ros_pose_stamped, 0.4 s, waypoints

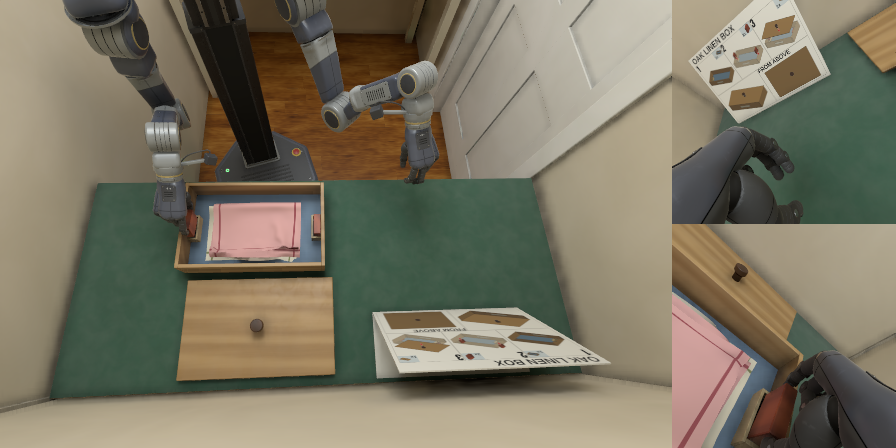R 431 -230 883, 9 -11 -99, 95 -29 11, 36, tips 15 12 124, 15 81 125, 6 45 63, -10 43 56, -22 41 51. L 507 372 973, 0 0 -100, -100 0 0, 30, tips 15 -24 124, 24 -69 126, 6 -69 125, -10 -40 66, -21 -39 59. Base. Camera 831 24 1735, -30 15 -94, 32 95 5
right_pose: {position: {x: 0.4306, y: -0.2297, z: 0.8833}, orientation: {x: 0.804, y: 0.590, z: 0.002, w: 0.069}}
right_gripper: {position: 0.0357}
right_thumb: {thumb_x: 0.0148, thumb_y: 0.0124, thumb_z: 0.1243}
right_index: {index_x: 0.0150, index_y: 0.0814, index_z: 0.1255}
right_middle: {middle_x: 0.0063, middle_y: 0.0449, middle_z: 0.0628}
right_ring: {ring_x: -0.0100, ring_y: 0.0429, ring_z: 0.0560}
right_little: {little_x: -0.0217, little_y: 0.0414, little_z: 0.0512}
left_pose: {position: {x: 0.5067, y: 0.3721, z: 0.9727}, orientation: {x: 0.708, y: -0.707, z: 0.001, w: 0.000}}
left_gripper: {position: 0.0303}
left_thumb: {thumb_x: 0.0150, thumb_y: -0.0240, thumb_z: 0.1244}
left_index: {index_x: 0.0237, index_y: -0.0693, index_z: 0.1258}
left_middle: {middle_x: 0.0062, middle_y: -0.0694, middle_z: 0.1255}
left_ring: {ring_x: -0.0096, ring_y: -0.0401, ring_z: 0.0659}
left_little: {little_x: -0.0215, little_y: -0.0391, little_z: 0.0595}
base: {forward: 0.0000, left: 0.0000, turn_left: 0.000}

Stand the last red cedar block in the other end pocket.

right_pose: {position: {x: 0.4326, y: -0.2315, z: 0.8684}, orientation: {x: 0.806, y: 0.592, z: 0.002, w: 0.027}}
right_gripper: {position: 0.0208}
right_thumb: {thumb_x: 0.0162, thumb_y: 0.0350, thumb_z: 0.1205}
right_index: {index_x: 0.0171, index_y: 0.0586, index_z: 0.1216}
right_middle: {middle_x: 0.0063, middle_y: 0.0449, middle_z: 0.0627}
right_ring: {ring_x: -0.0101, ring_y: 0.0432, ring_z: 0.0558}
right_little: {little_x: -0.0210, little_y: 0.0406, little_z: 0.0518}
left_pose: {position: {x: 0.5069, y: 0.3717, z: 0.9728}, orientation: {x: 0.708, y: -0.707, z: 0.001, w: 0.000}}
left_gripper: {position: 0.0298}
left_thumb: {thumb_x: 0.0153, thumb_y: -0.0240, thumb_z: 0.1240}
left_index: {index_x: 0.0236, index_y: -0.0696, index_z: 0.1262}
left_middle: {middle_x: 0.0059, middle_y: -0.0693, middle_z: 0.1252}
left_ring: {ring_x: -0.0097, ring_y: -0.0405, ring_z: 0.0656}
left_little: {little_x: -0.0210, little_y: -0.0391, little_z: 0.0592}
base: {forward: -0.0001, left: 0.0006, turn_left: 0.000}
